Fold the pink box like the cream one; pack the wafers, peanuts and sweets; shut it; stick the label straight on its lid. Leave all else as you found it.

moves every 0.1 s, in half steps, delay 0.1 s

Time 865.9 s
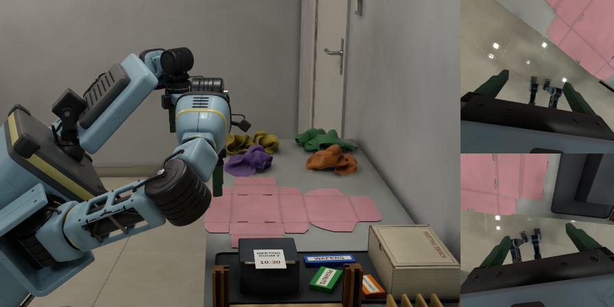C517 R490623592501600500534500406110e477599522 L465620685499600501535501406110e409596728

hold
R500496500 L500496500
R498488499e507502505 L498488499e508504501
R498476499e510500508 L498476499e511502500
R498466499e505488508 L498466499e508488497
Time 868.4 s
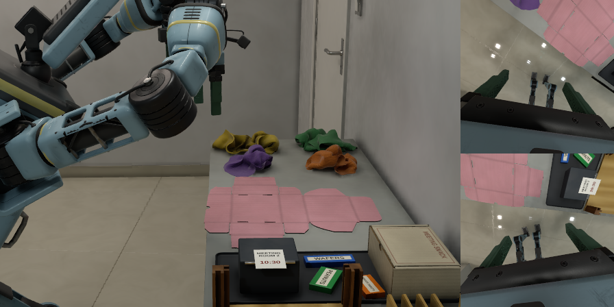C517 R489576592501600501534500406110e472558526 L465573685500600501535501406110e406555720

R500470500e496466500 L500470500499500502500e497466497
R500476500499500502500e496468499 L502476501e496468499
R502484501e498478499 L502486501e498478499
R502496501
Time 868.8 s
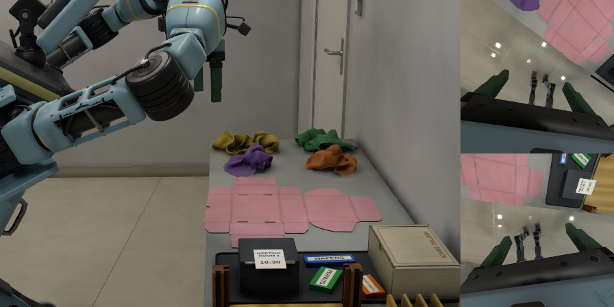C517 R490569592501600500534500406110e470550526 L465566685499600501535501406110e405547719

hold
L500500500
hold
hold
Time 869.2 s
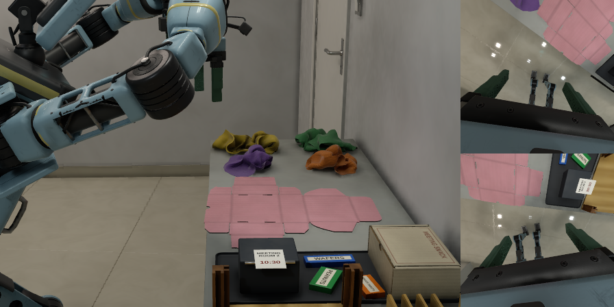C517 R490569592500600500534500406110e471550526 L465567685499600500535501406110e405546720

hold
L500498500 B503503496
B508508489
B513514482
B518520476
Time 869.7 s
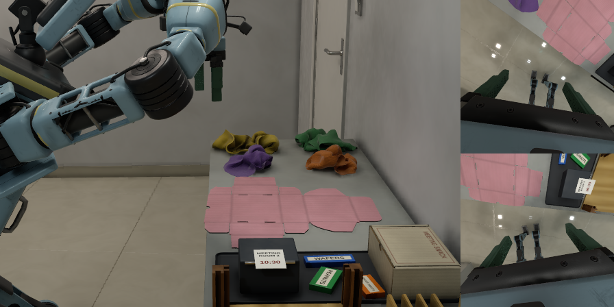C517 R490569592501600501533500406110e470550526 L467566684500600501533501406110e408546721

B523524470
B527527465
B530530461
B532533457
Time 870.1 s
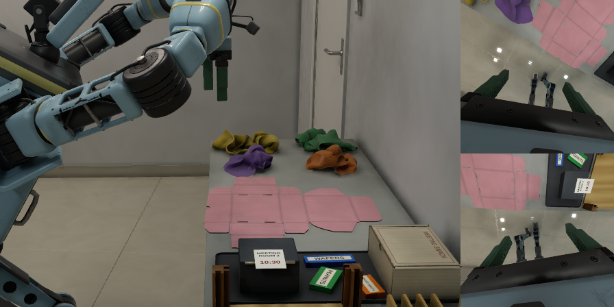C517 R495569593501600500525500403110e469550529 L479566687500600501525501403110e424546728

B534534455
B534535454
B534534455
B533533456
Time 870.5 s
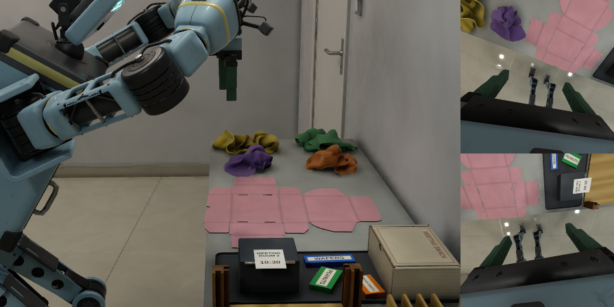C517 R502569593501600500512500401110e468550533 L499566689499600501512501401110e449546736

B531532459
B528529462
B525525467
B521521472
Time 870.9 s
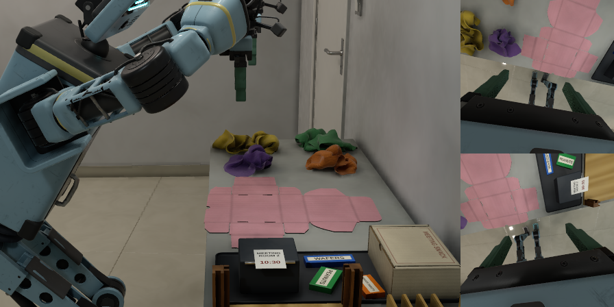C517 R508569592501600500499500400110e467550537 L518567688499600501499501400110e474546741

B516517478
B511512485
B506506493
hold
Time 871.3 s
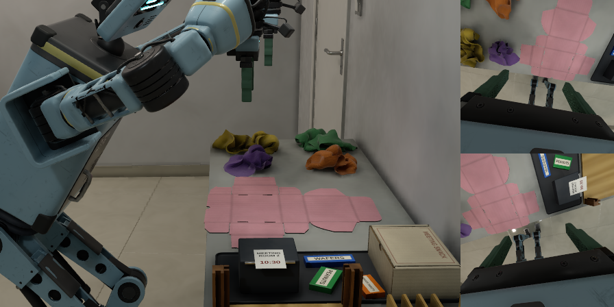C517 R512569591501600500492500400110e467550539 L528567686499600501492501400110e488546742

hold
hold
hold
hold
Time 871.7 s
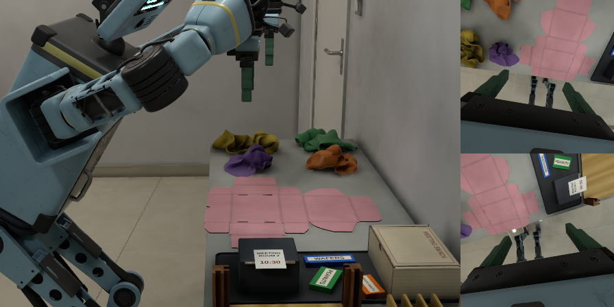C517 R512569591501600500492500400110e467550539 L528566685500600501492501400110e489546742

hold
hold
hold
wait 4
R517540513500500500460e501498503 L508542501500500500460e494502515
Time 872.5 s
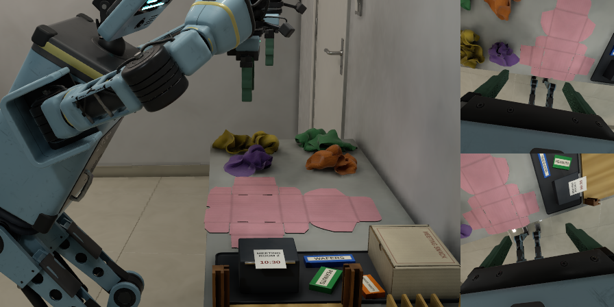C517 R512569591501600500492500400110e467550539 L529566686500600501492501400110e489546742

R534578528500498500460e504498506 L516586502500498500460e490504526
R543596533500498500460e517512513 L519604505500498500460e498524527
R541594533500498500460e526528516 L519602505500498500460e507540522
R540594530500498500460e531538520 L518604504500498500460e510548519
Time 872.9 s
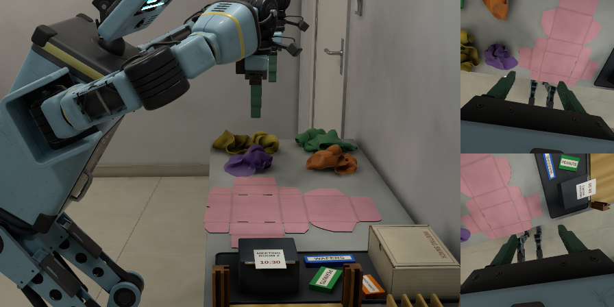C517 R518582596501600500493500400074e468550541 L531581686500600501493501400078e488548746

R540592530500498500460e532538523 L518602504498498499460e509548516
R542592531500498500460e531540527 L518600504498498499460e510548512
R541592533500498500469e530542528 L518600504500498500466e511548506
R539594532e530544533 L518602504500498500500
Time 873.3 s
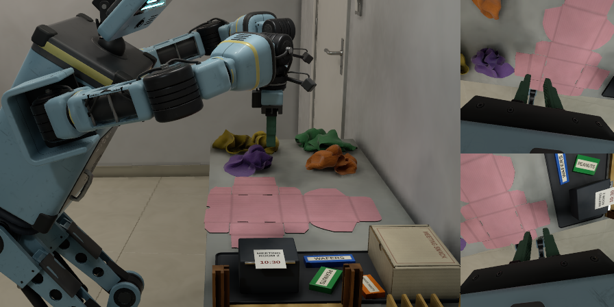C517 R527603602500600500494500400017e475559546 L535603687500600500495500400020e490558750

R540594530502498501500e530552533 L518602504501498498500
R541594528 L519602507501498498500
R539596521501498498500 L518602509
R533596508 L518598515
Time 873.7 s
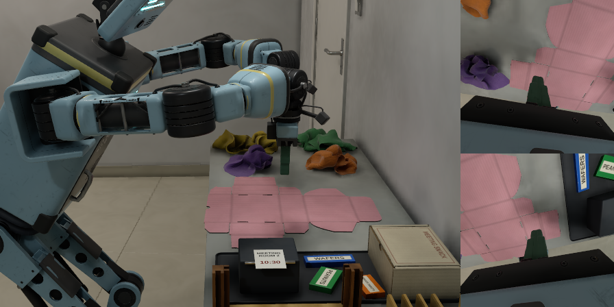C517 R536624609499600500496500400000e482570554 L539625688500600500496500400000e492569750

R526592495 L516590519
R519580484 L516578521
R513568482 L514566520
R510554485e498520499 L509550516
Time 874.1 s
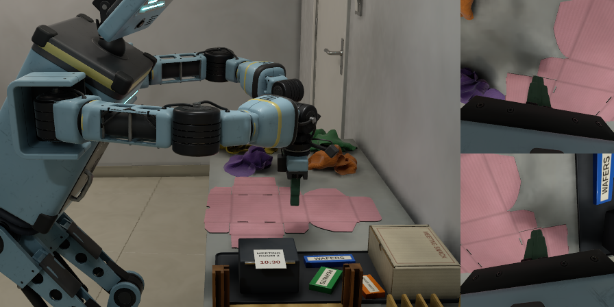C517 R541643608500600500497500400000e484580557 L543645691500600500496500400000e493579750

R507540488 L506536513500498500500
R505520493 L503520508
hold
hold
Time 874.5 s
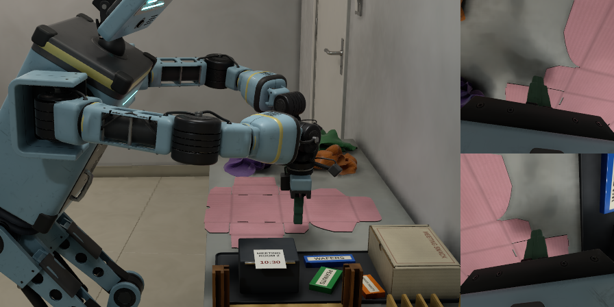C517 R543652606500600500497500400000e484584557 L544654694500600500497500400000e493584750

hold
hold
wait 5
R500526500 L503522499
R502550501 L503540497500502500500
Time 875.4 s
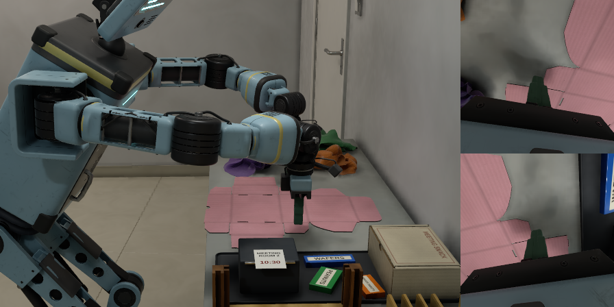C517 R543652606500600500497500400000e484584557 L544654694500600500497500400000e493584750

R502546501 L503536499
R502522501 L503520499
R500510500 L500512500
R498512499 L498512499
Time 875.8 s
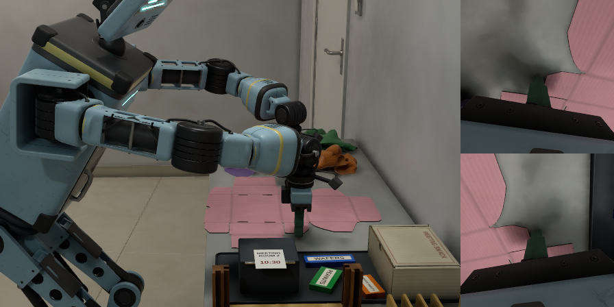C517 R543660606500600500497500400000e484589559 L545660694500600500496500400000e493587749

R500508500
hold
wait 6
R501502513 L500504489
R502500524 L500500478e508494484
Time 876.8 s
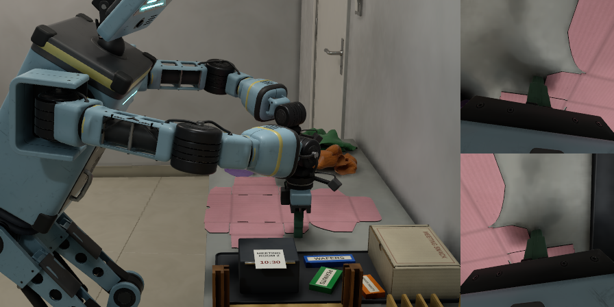C517 R543661606500600500497500400000e484589559 L545661694500600500496500400000e493588749

R510500525 L508500484
R519500518 L518500498
R524500522 L523500500
R525500524 L525500503
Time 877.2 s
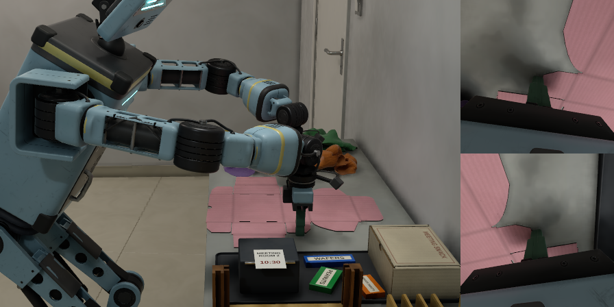C517 R545661608500600499496499400000e486590563 L546661693500600501496501400000e494587746

R525500524 L525500503
R524498522 L521500501
R514492518 L514500497
R505484515
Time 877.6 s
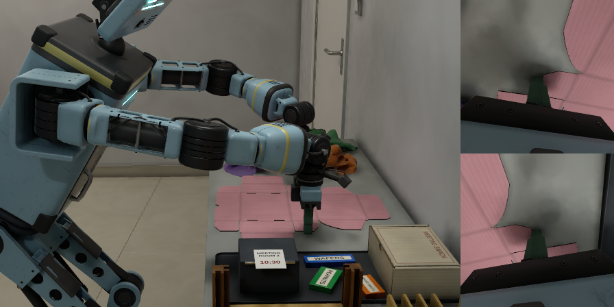C517 R550661611500600498496498400000e488590570 L551661695500600501496501400000e495588744

R501478513
R501474515
R499474519e503480503
R500476523
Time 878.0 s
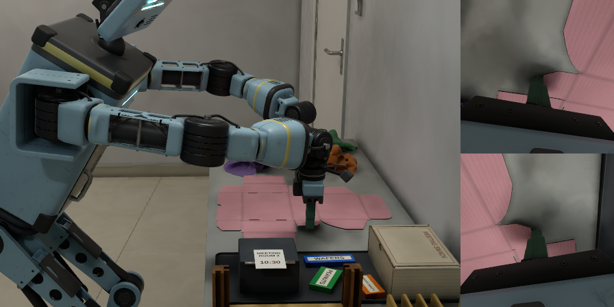C517 R551658612500600498496498400000e488589570 L552661695500600501497501400000e495588744

R500478528 L500500494
R501482532 L501500496
R499486536 L501500498
R500490540 L500500500
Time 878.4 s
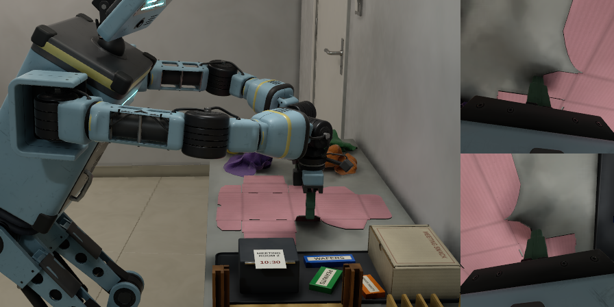C517 R551652615500600499496499400000e489585572 L552661696500600501496501400000e495588744

R499498549
R500504556
R502504552
R503498544
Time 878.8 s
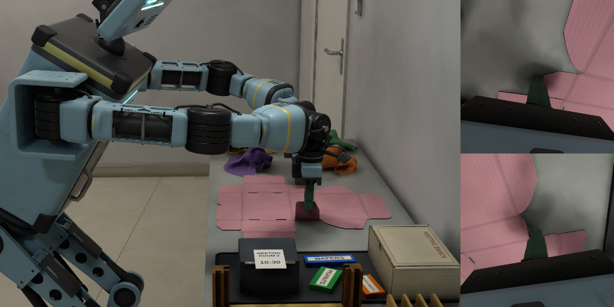C517 R551650624500600499497499400000e490585578 L552661696500600501496501400000e495588745

R502506541
R500516539
R500528534
R500536528
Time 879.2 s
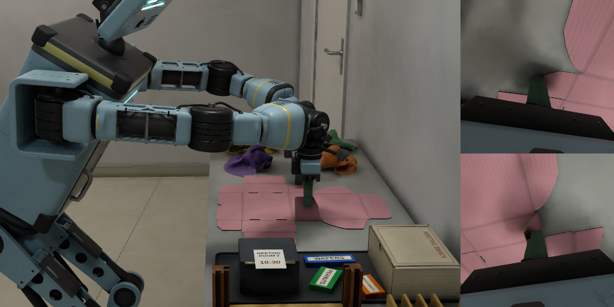C517 R552652633500600500497500400000e490587587 L552661696500600500496500400000e495588745

R502538518
R501534509
R501528503
R500524500 L500500500
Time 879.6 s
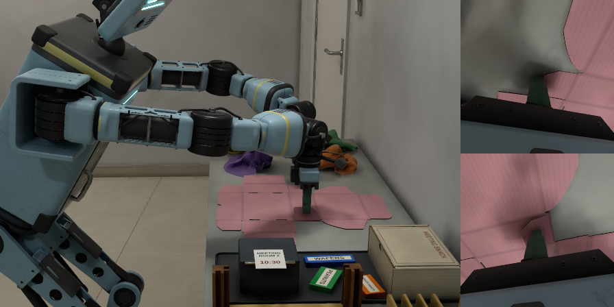C517 R552659637500600500497500400000e490591593 L552661696500600500496500400000e495588745

R500524500 L500502494
L502502488
L502496488
L502488488
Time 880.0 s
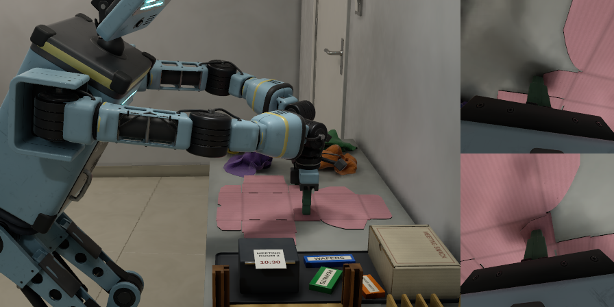C517 R552659637500600500496500400000e490591593 L552660695500600501497501400000e495588744

L502480488
L501476485
L502484488
hold
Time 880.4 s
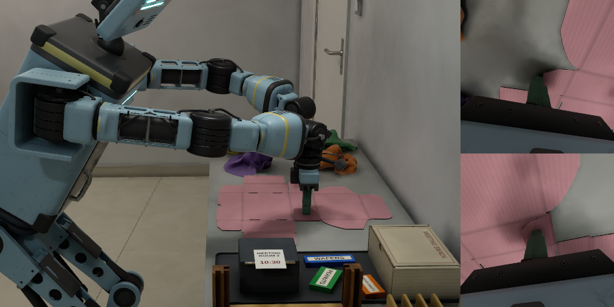C517 R552659637500600500497500400000e490591593 L552657695500600501497501400000e495586744

hold
L501492485
L501482479
L502480473
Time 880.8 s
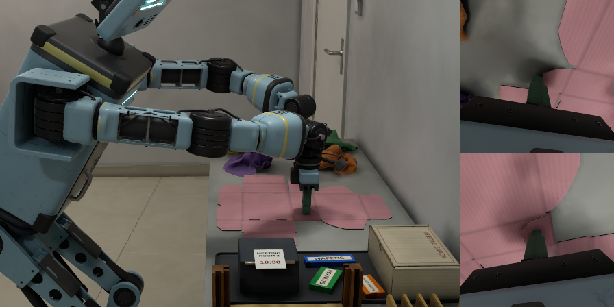C517 R552659637500600500497500400000e490591593 L552655694500600501497501400000e495586744

L501484468e505486487
L501488462
L501494458
L502502449
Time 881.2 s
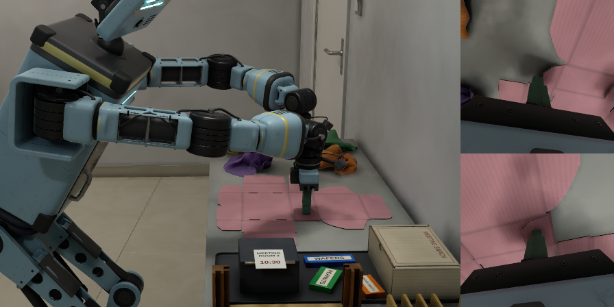C517 R552659637501600500496500400000e490591593 L552650691500600502497502400000e496582742

L500510442
L501518441
L501528447
L501540458
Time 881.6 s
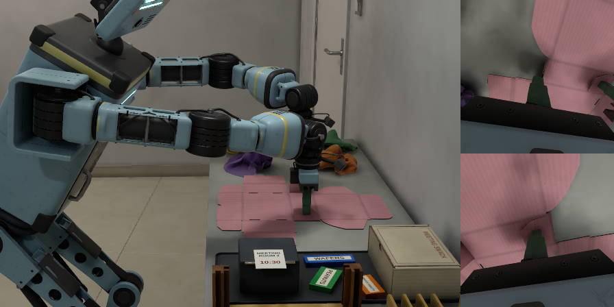C517 R552659637501600500496500400000e490592593 L551646681501600500497500400000e498581736

L501548464
L503536465
L502536471e504512472
Re500504506 L503538482
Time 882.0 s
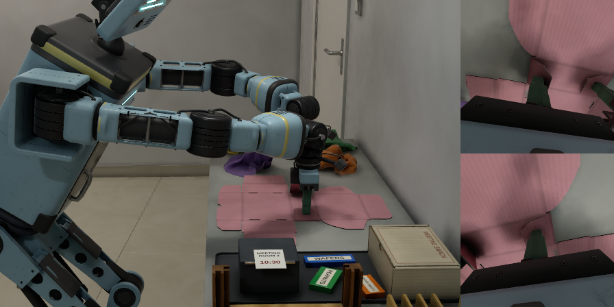C517 R552659637500600500497500400000e490591593 L551653672500600500496500400000e500586728

L504536491
L503530497
L503524499
L502524501
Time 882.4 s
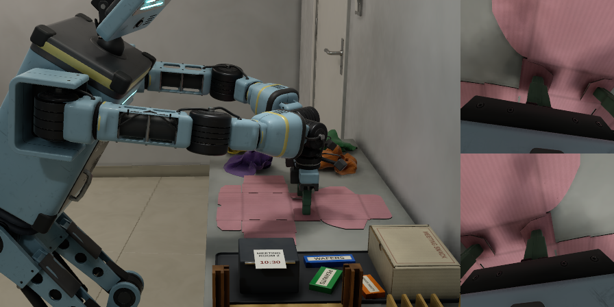C517 R552659637501600500497500400000e490591593 L551659669500600500496500400000e500588725

R500516500 L502516501
R500484494 L502482507
R499442485 L501442515
R493408478 L496408522
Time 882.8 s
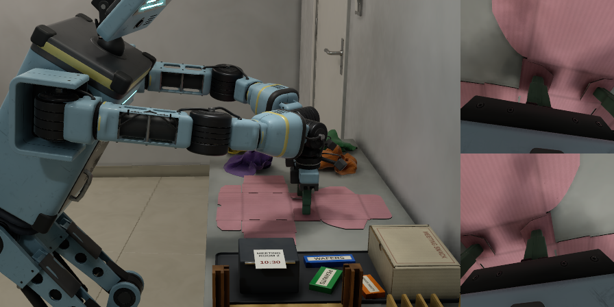C517 R552658637500600500497500400000e490590592 L551658670500600500496500400000e500588726

R479408475e503446448 L483408523e493446540
R456442469e498460426 L458442531
R434474465e490476408 L437474538
R419494461e484488406 L422492543
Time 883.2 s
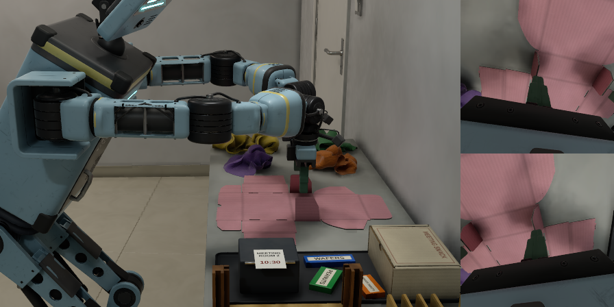C517 R547641632501600500497500400000e490580580 L547641675500600500496500400000e498578735

R411496458e477490408 L417494546
R407500457499500502500e471494412 L412500546
R409500457e468494420 L412502546
R411500458e466496425 L413500544
